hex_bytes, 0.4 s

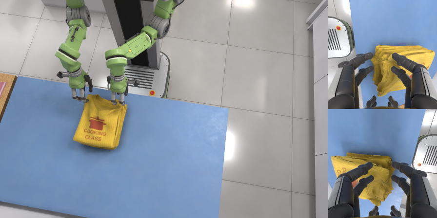R -381 1087 415, 0 95 -30, 12 30 95, 41, tips 18 -29 146, 18 28 146, -18 29 146, -18 -29 147. L -211 1087 398, -8 95 -29, -12 -30 -95, 42, tips 18 29 147, 18 -29 147, -18 -29 147, -18 29 147. Base. Camera 2000, -1 95 30, 100 1 0

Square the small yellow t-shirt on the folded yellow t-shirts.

73F8447DE7167B881CAD080080080080080080080080080080080080078D7DD7E88DA7BE810AB8800800800800800800800800800800800800800800800
